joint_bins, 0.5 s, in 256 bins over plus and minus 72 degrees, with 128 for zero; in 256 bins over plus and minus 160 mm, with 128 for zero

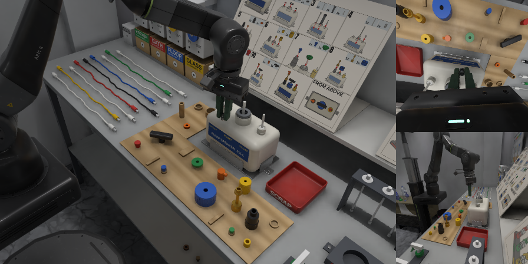R joints 26 44 71 0 65 -37, 543 -310 950, 0 1 -100, -18 98 1, 12. Torso joints 451. Base. Camera -50 -762 1510, 56 52 -65, 69 -73 1

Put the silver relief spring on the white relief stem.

135 143 86 128 155 116 19 128 128 128 128
